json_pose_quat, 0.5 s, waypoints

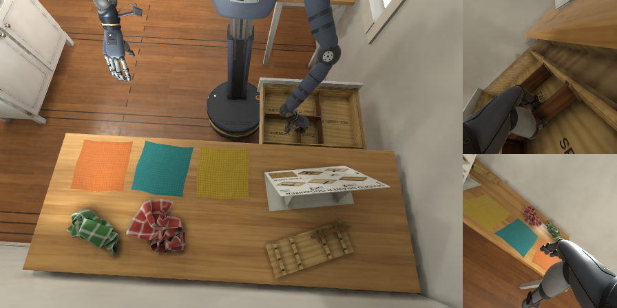R 415 -447 497, 0 0 -100, 100 0 0, 96, tips 15 -12 123, 21 106 124, 4 106 125, -13 107 122, -28 104 102. L 457 374 38, 2 12 -99, -13 -98 -12, 2, tips 15 -37 123, 24 -54 125, 6 -53 126, -10 -43 56, -22 -42 51. Base. Camera 993 -27 1202, -30 0 -95, -4 100 1
{"right": {"position": [0.415, -0.447, 0.497], "rotation": [0.000, -0.707, -0.707, 0.000], "gripper": 0.096, "thumb": [0.015, -0.012, 0.123], "index": [0.021, 0.106, 0.124], "middle": [0.004, 0.106, 0.125], "ring": [-0.013, 0.107, 0.122], "little": [-0.028, 0.104, 0.102]}, "left": {"position": [0.457, 0.374, 0.038], "rotation": [0.059, -0.996, 0.065, -0.005], "gripper": 0.002, "thumb": [0.015, -0.037, 0.123], "index": [0.024, -0.054, 0.125], "middle": [0.006, -0.053, 0.126], "ring": [-0.010, -0.043, 0.056], "little": [-0.022, -0.042, 0.051]}, "base": [0.000, 0.000, 0.000]}

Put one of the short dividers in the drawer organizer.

{"right": {"position": [0.416, -0.448, 0.497], "rotation": [-0.001, -0.707, -0.707, -0.001]}, "left": {"position": [0.458, 0.374, 0.038], "gripper": 0.033, "thumb": [0.015, -0.022, 0.124], "index": [0.024, -0.071, 0.125], "middle": [0.006, -0.071, 0.126], "ring": [-0.010, -0.042, 0.059], "little": [-0.022, -0.041, 0.054]}}
